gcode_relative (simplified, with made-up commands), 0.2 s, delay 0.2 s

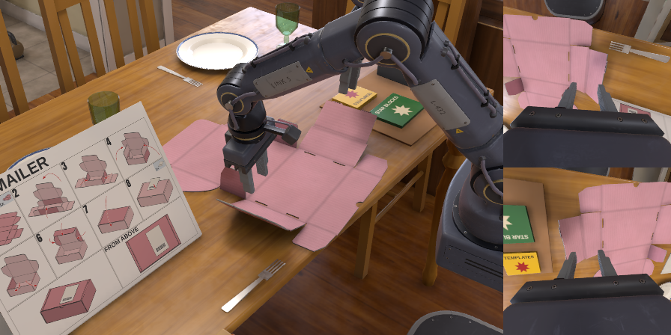R 502 -109 158, -1 21 -98, -4 98 21, 40. L 481 306 156, 1 -20 -98, -4 98 -20, 40. Base. Camera -94 1161 941, 45 -66 -59, -82 -57 0

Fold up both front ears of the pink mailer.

T1 G91 G1 X-33.3 Y8.9 Z-3.4 A-1.6 B-0.3 C0.0 S55.3
T2 G91 G1 X-33.1 Y-11.8 Z-2.9 A1.4 B0.1 C0.0 S55.0
